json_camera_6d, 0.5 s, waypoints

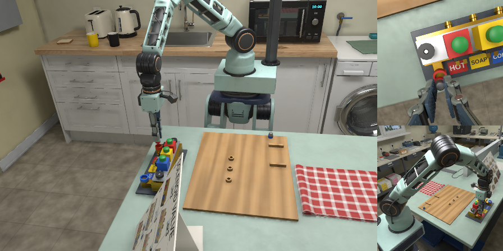R -117 36 1155, 5 86 51, -19 51 -84, 15. Base. Camera 709, -5 -86 -51
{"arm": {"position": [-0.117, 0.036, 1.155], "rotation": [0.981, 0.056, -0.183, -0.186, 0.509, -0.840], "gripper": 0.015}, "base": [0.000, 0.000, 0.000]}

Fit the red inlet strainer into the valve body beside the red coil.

{"arm": {"position": [-0.115, 0.044, 1.158], "rotation": [0.982, 0.056, -0.182, -0.185, 0.507, -0.842], "gripper": 0.000}, "base": [0.000, 0.000, 0.000]}
